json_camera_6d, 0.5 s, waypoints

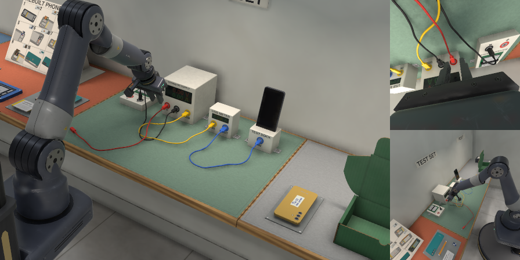R -139 -113 1780, 19 51 84, -88 -29 38, 25. Base. Camera 910, 7 -86 -51
{"arm": {"position": [-0.139, -0.113, 1.780], "rotation": [-0.437, 0.810, -0.391, -0.878, -0.291, 0.379], "gripper": 0.025}, "base": [0.000, 0.000, 0.000]}

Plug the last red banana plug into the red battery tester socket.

{"arm": {"position": [-0.273, -0.107, 1.712], "rotation": [0.017, 0.904, -0.428, -0.995, -0.028, -0.099], "gripper": 0.028}, "base": [0.000, 0.000, 0.000]}
